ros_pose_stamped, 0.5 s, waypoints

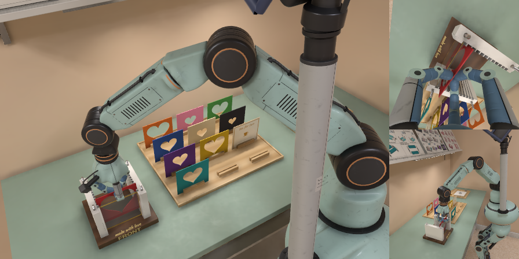R 336 489 143, 6 1 -100, 100 -1 6, 2, tips 0 -11 132, 6 5 133, -7 5 132. Base. Camera -340 584 876, 69 -37 -62, -49 -87 -4
pose: {position: {x: 0.3365, y: 0.4889, z: 0.1429}, orientation: {x: 0.711, y: 0.702, z: 0.025, w: 0.017}}
gripper: {position: 0.0021}
thumb: {thumb_x: 0.0000, thumb_y: -0.0111, thumb_z: 0.1321}
index: {index_x: 0.0061, index_y: 0.0047, index_z: 0.1328}
middle: {middle_x: -0.0070, middle_y: 0.0047, middle_z: 0.1323}
base: {forward: 0.0000, left: 0.0000, turn_left: 0.000}

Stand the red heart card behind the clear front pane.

pose: {position: {x: 0.3894, y: 0.4401, z: 0.1917}, orientation: {x: 0.711, y: 0.702, z: 0.022, w: 0.013}}
gripper: {position: 0.0372}
thumb: {thumb_x: 0.0000, thumb_y: -0.0270, thumb_z: 0.1322}
index: {index_x: 0.0222, index_y: 0.0132, index_z: 0.1323}
middle: {middle_x: -0.0210, middle_y: 0.0122, middle_z: 0.1321}
base: {forward: 0.0000, left: -0.0001, turn_left: 0.000}
